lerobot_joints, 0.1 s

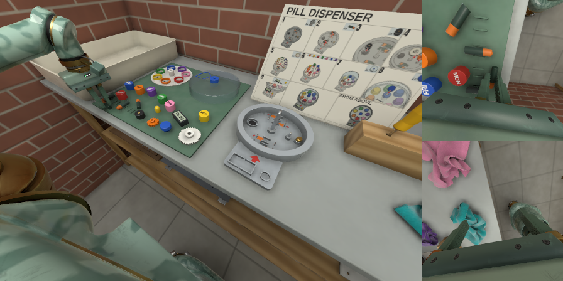R joints 43 140 -23 100 -80 110 -136, 360 -524 218, 0 0 -100, -100 -1 0, 110. L joints 87 101 -62 96 -123 117 42, 402 598 27, 0 -1 -100, -99 10 0, 13. Torso joints 127. Base. Head 32 50. Camera 238 41 330, 54 34 -77, 53 -85 0
{"right_j1.pos": 43.4, "right_j2.pos": 139.6, "right_j3.pos": -22.8, "right_j4.pos": 99.9, "right_j5.pos": -79.9, "right_j6.pos": 110.0, "right_j7.pos": -136.2, "right_grip.pos": 100, "left_j1.pos": 87.1, "left_j2.pos": 101.3, "left_j3.pos": -61.7, "left_j4.pos": 96.4, "left_j5.pos": -123.4, "left_j6.pos": 116.5, "left_j7.pos": 41.6, "left_grip.pos": 12, "t1.pos": 126.5, "forward.pos": 0.0, "left.pos": 0.0, "turn_left.pos": 0.0, "pan.pos": 31.9, "tilt.pos": 50.1}

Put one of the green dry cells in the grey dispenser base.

{"right_j1.pos": 43.5, "right_j2.pos": 139.6, "right_j3.pos": -22.8, "right_j4.pos": 99.8, "right_j5.pos": -79.9, "right_j6.pos": 110.1, "right_j7.pos": -136.3, "right_grip.pos": 100, "left_j1.pos": 88.7, "left_j2.pos": 100.2, "left_j3.pos": -59.6, "left_j4.pos": 97.0, "left_j5.pos": -126.7, "left_j6.pos": 121.9, "left_j7.pos": 40.2, "left_grip.pos": 9, "t1.pos": 126.3, "forward.pos": 0.0, "left.pos": 0.0, "turn_left.pos": 0.0, "pan.pos": 31.8, "tilt.pos": 50.1}
